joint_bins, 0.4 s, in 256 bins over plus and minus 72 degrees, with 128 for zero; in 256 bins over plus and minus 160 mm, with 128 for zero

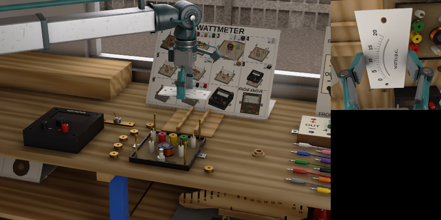R joints -35 92 270 270 0 -92 39, 867 575 143, 0 0 -100, -7 -100 0, 67. Torso joints 607. Base. Camera 1167 -916 702, -22 90 -38, 97 24 1

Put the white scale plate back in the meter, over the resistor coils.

133 124 111 111 128 132 123 146 128 128 128 128
